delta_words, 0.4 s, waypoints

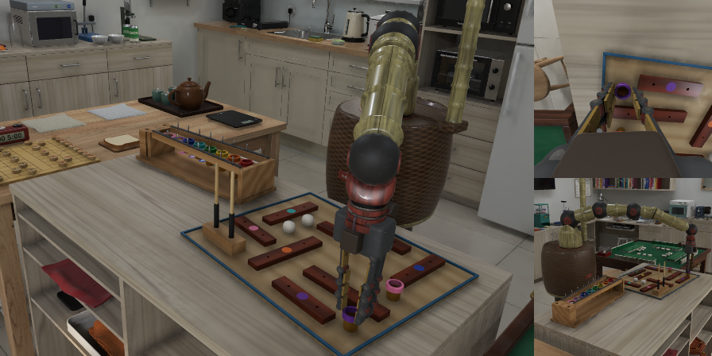R 179 548 759, -1 100 1, -76 -1 65, 32. Base. Camera 607, 2 38 92, 100 -5 0

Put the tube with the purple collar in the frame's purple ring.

R left 10 up 40 away 20 ccw 1 close 32 B500500500
